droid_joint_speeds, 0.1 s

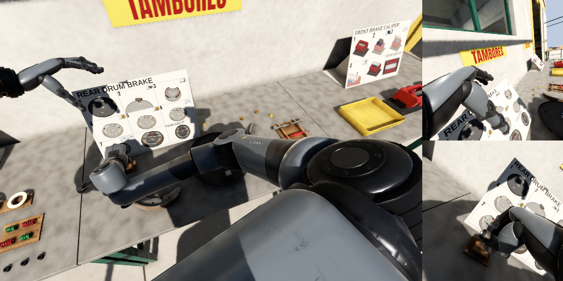R joints 48 12 -80 77 -5 -79 102, 591 80 68, 28 -4 -96, 94 -19 29, 20, tips 17 27 123, 25 64 124, 6 64 124, -13 42 58. L joints 53 48 -33 90 111 -53 -13, 640 36 359, -12 -62 -78, -60 67 -44, 96, tips 17 13 122, 29 -106 123, 6 -107 125, -18 -107 121. Torso joints 766. Camera 114 -38 672, 51 -31 -81, -52 -85 0

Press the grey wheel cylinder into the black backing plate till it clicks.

[0.11, 0.44, 0.14, 0.81, 0.21, -0.39, -0.17, 0.95, 0.000, 0.000, 0.000, 0.000, 0.000, 0.000, 0.000, 0.000, 0.000, 0.000, 0.000, 0.000, 0.00, 0.01, -0.01, 0.02, -0.01, 0.01, 0.02, 0.00, 0.000, 0.000, 0.000, 0.000, 0.000, 0.000, 0.000, 0.000, 0.000, 0.000, 0.000, 0.000, 0.000]
